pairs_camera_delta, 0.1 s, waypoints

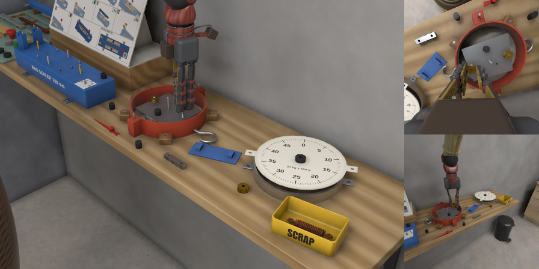R -51 -85 1312, -1 84 54, -47 -48 74, 22. Camera 723, 0 -84 -55

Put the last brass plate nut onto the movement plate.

position x=+0 y=+7 z=+4 rotation rx=-0.3 ry=+0.7 rz=+0.4 grip=-5
